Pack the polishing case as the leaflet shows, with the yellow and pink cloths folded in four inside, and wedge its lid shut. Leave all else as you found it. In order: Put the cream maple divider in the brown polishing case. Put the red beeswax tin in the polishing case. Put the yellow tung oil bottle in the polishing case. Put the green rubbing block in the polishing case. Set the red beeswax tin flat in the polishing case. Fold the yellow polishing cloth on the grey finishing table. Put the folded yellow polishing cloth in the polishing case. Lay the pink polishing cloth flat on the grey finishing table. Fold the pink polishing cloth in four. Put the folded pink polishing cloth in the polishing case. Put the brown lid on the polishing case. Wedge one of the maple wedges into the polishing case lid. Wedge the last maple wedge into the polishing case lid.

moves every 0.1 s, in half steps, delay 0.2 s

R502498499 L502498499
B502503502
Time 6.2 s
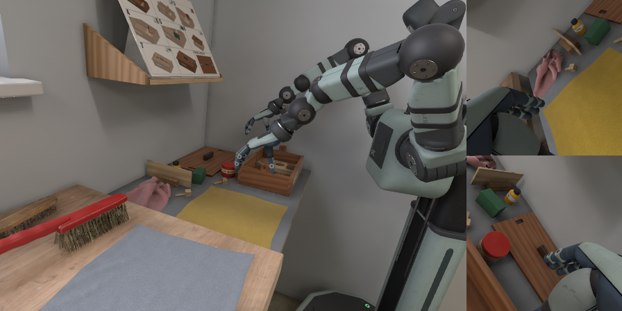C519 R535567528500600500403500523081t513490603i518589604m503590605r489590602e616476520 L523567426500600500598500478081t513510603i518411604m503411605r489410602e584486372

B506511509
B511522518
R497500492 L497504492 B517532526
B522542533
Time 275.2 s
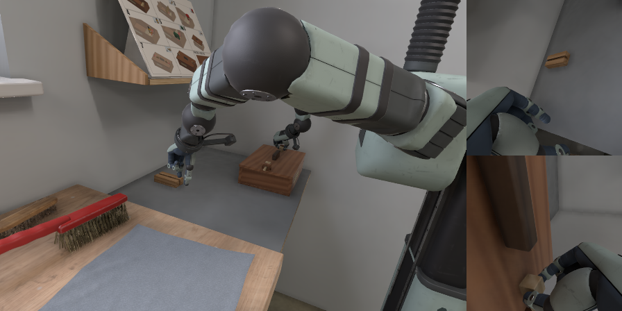C519 R566586549529579554411501546006t514526604i513552605m506537553r492536547e577477503 L475572407500600500553500416020t513483604i513438605m505464562r492466556e509496325

R500500500480492503500
R500500500482492501500t503532484i507466480
R500500500487494501500
hold
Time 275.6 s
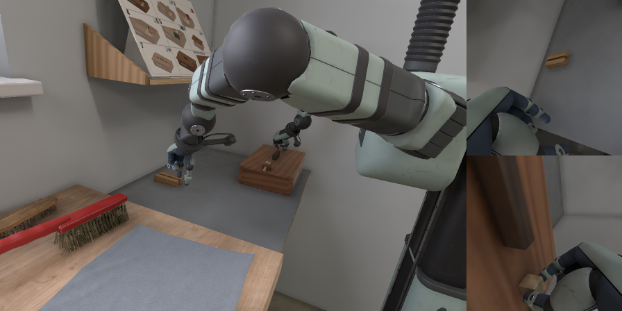C519 R566586549526585545409506541006t514526604i513552605m506537553r492536547e582474505 L475571407500600500553500416020t513483604i513438605m505464562r492466556e509496325

hold
hold
Ri507467481
R504498501
R507498507
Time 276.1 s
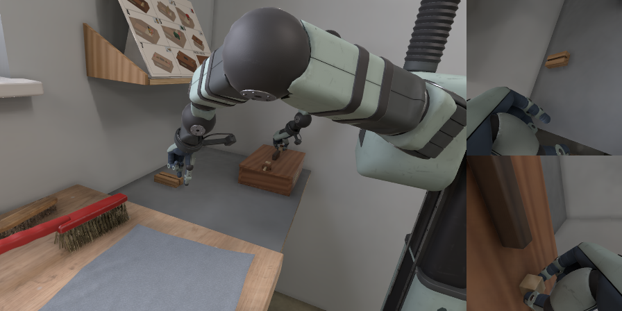C519 R565587549525587543409506540006t513526604i513552605m506537553r492536547e583474505 L475572407500600500554500416020t513483604i513438605m505464562r492466556e509496325

R507498510
R507498510
R507498510t504531485
R506498509
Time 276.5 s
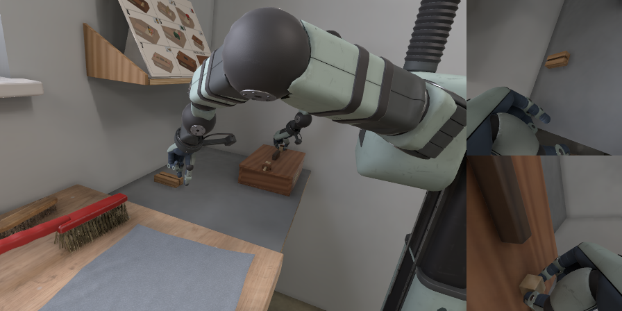C519 R566586550525587543409506540006t513526604i513552605m506537553r492536547e584474506 L475572407500600500554500416020t513483604i513438605m505464562r492466556e509496325

R506498509
R506498509
R507498510
R507498510
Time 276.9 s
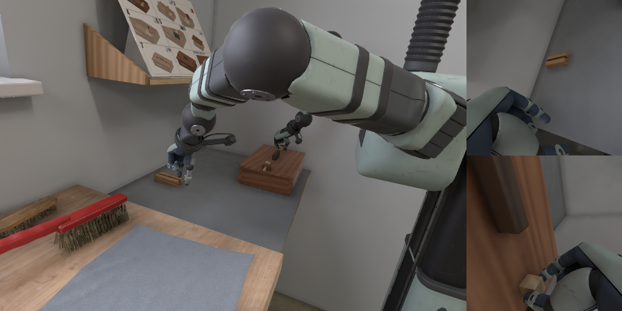C519 R567586553525587543409506540006t513526604i513552605m506537553r492536547e585475507 L475572407500600500554500416020t513483604i513438605m505464562r492466556e509496325

R507500510
R506500509
R506498509500502503500
R506498509
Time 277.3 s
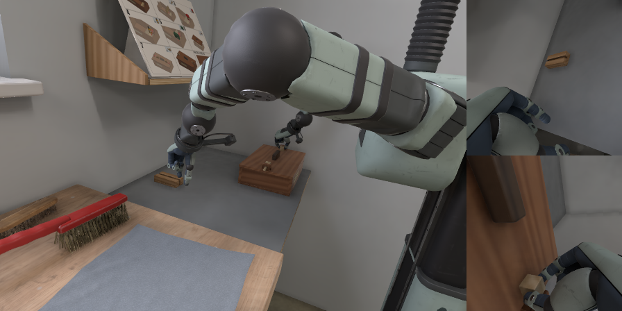C519 R568587555525587543409506540006t513526604i513552605m506537553r492536547e586475508 L475572407500600500554500416020t513483604i513438605m505464562r492466556e509496325

R507498510
R507498510
R506498506
hold
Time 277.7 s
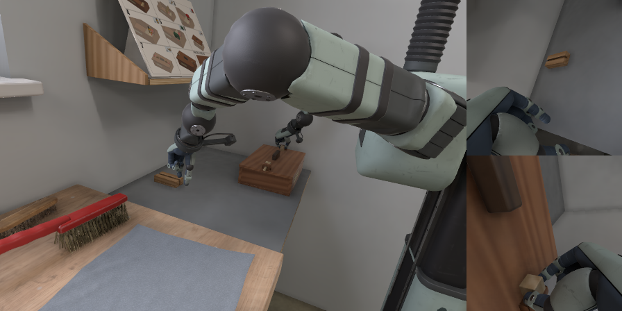C519 R569587557524587543409505541006t513526604i513552605m506537553r492536547e588476509 L475572407500600500554500416020t513483604i513438605m505464562r492466556e509496325

R501498499
hold
hold
hold
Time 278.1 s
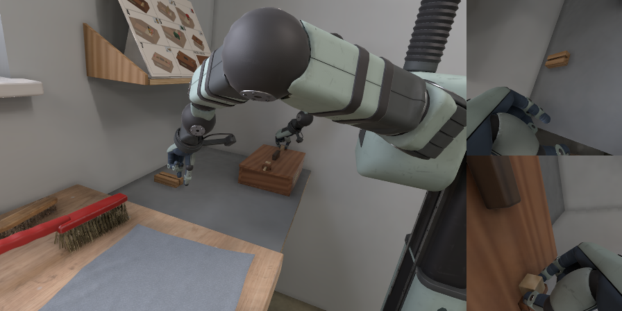C519 R569586557524587543409505541006t514526604i513552605m506537553r492536547e588475509 L475572407500600500554500416020t513483604i513438605m505464562r492466556e509496325

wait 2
Rt501517494i503482493
Rt500501500i500499500
Rt500499500i500501500
hold
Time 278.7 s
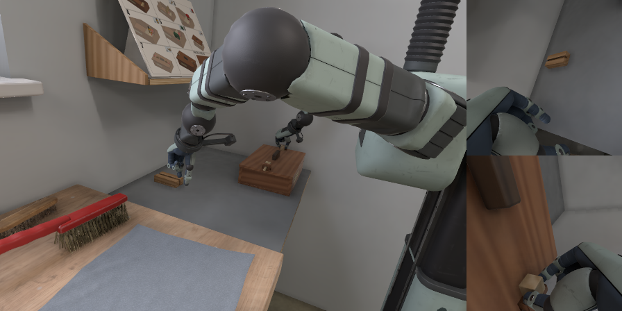C519 R569586557524587543409505541006t513526604i513552605m506537553r492536547e588475509 L475572407500600500554500416020t513483604i513438605m505464562r492466556e509496325

Rt500500499i500500499
Rt500500499i500501500
Rt500496500i500504500
Rt500491500i500509500m500499504r500499504
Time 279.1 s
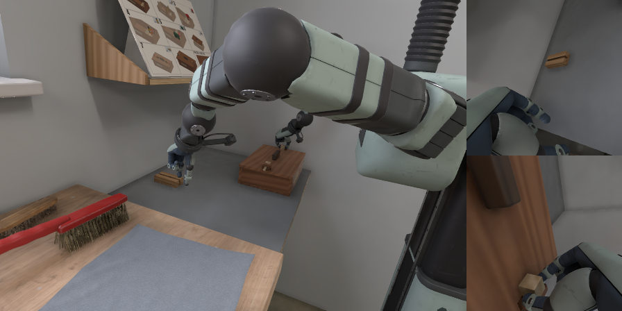C519 R569586557524587543409505541010t513523604i513554605m506537553r492536547e588475509 L475572407500600500554500416020t513483604i513438605m505464562r492466556e509496325

Rm500500505
Rt499495501i500505500m500500505r500499504
Ri500501500m499500505r500499505
Rm499500505
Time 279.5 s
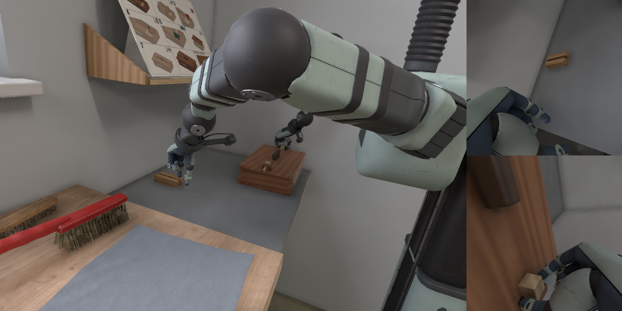C519 R569586557524587543409505541019t513517604i513562605m506537555r492535550e588475509 L475572407500600500554500416020t513483604i513438605m505464562r492466556e509496325

Rt500501500r500499504
hold
Rm500500501
hold
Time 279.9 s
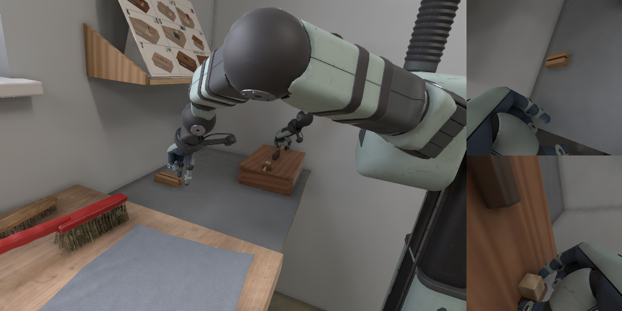C519 R569586557524587543409505541021t513516604i513563605m505537562r492534555e588475509 L475572407500600500554500416020t513483604i513438605m505464562r492466556e509496325

R500480497
R496450493
R476428479493500504500
R446424457483500508500
R424430440477498511500
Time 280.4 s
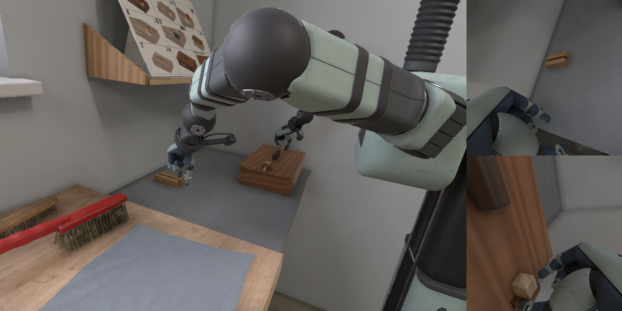C519 R569582557524587543409505541021t513516604i513563605m505537562r492534556e588472506 L475572407500600500554500416020t513483604i513438605m505464562r492466556e509496325

R415440432474498514500
R413446432474500514500
R411446433474500514500
R410446432473500515500
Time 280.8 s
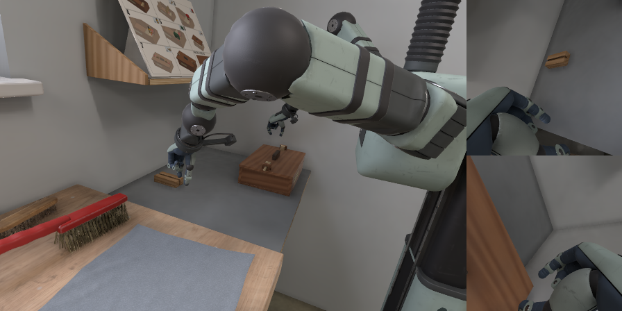C519 R552566544515595528408503539021t513516604i513563605m505537562r492534556e589458494 L475572407500600500554500416020t513483604i513438605m505464562r492466556e509496325

R413446432473498515500
R420450436474498514500
R432458446480500511500
R452472463486500508500
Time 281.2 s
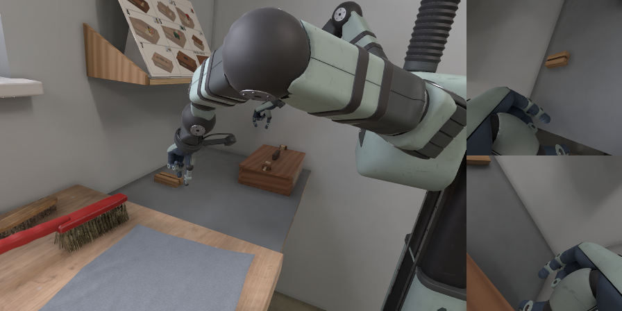C519 R534556531506599511408501539021t513516604i513563605m505537562r492534556e589454488 L475572407500600500553500416020t513483604i513438605m505464562r492466556e509496325

R480486483
hold
hold
hold
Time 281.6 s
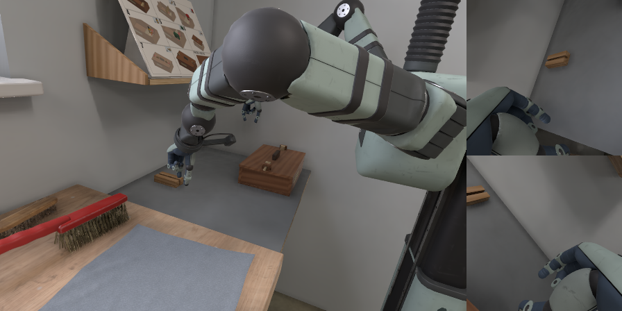C519 R524550522501600501408500538021t513516604i513563605m505537562r492534556e589453486 L475572407500600500554500416020t513483604i513438605m505464562r492466556e509496325

hold
hold
hold
hold
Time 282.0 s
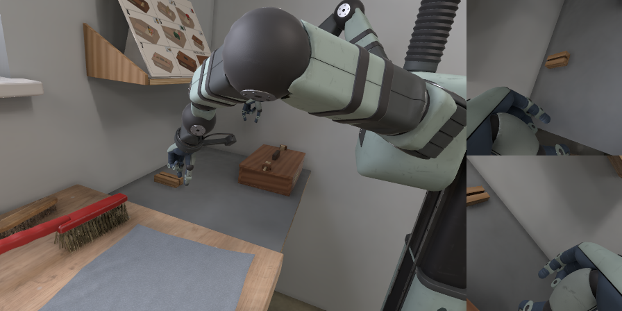C519 R524550522500600501408500538021t513516604i513563605m505537562r492534556e589453486 L475572407500600500554500416020t513483604i513438605m505464562r492466556e509496325

hold
hold
hold
hold
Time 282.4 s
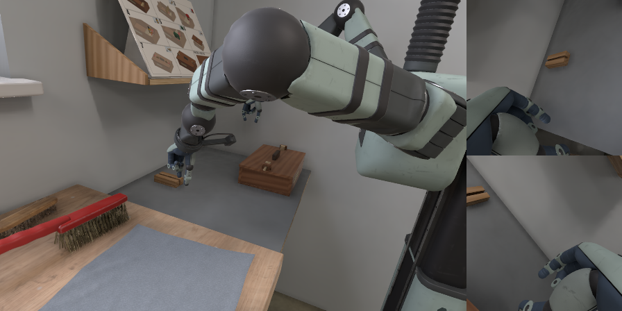C519 R524550522500600501408500538021t513516604i513563605m505537562r492534556e589453486 L475572407500600500554500416020t513483604i513438605m505464562r492466556e509496325

hold
hold
hold
hold
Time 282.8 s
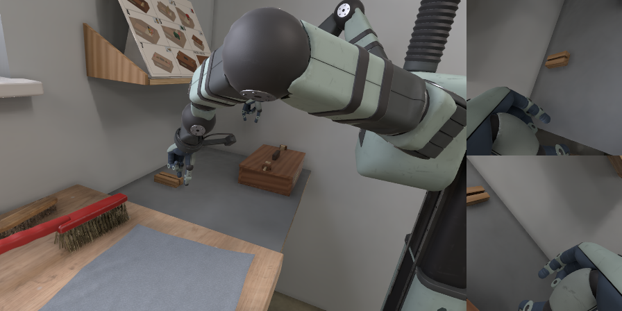C519 R524550522500600501408500538021t513516604i513563605m505537562r492534556e589453486 L475572407500600500554500416020t513483604i513438605m505464562r492466556e509496325

done
